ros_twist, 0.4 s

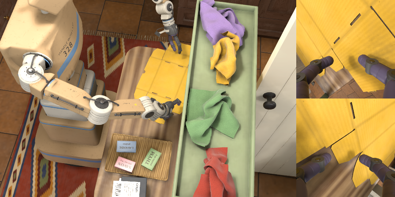R 605 -141 36, 36 50 -79, 46 64 62, 46, tips 0 -32 147, 0 30 147. L 577 195 57, 38 -47 -80, -46 65 -61, 40, tips 0 29 146, 0 -28 146. Base. Camera 581 -975 1646, -6 48 -88, 99 15 1

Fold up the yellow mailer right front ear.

right_twist: {linear: {x: 0.002, y: 0.008, z: -0.012}, angular: {x: 0.00, y: 0.00, z: 0.00}}
right_gripper: {position: 0.045}
right_thumb: {thumb_x: 0.000, thumb_y: 0.001, thumb_z: -0.003}
right_index: {index_x: 0.000, index_y: 0.000, index_z: 0.000}
left_twist: {linear: {x: 0.139, y: 0.001, z: -0.006}, angular: {x: -0.07, y: 0.05, z: 0.01}}
left_gripper: {position: 0.045}
left_thumb: {thumb_x: 0.000, thumb_y: 0.023, thumb_z: 0.006}
left_index: {index_x: 0.000, index_y: -0.030, index_z: 0.009}
cmd_vel: {linear: {x: 0.000, y: 0.000}, angular: {z: 0.000}}
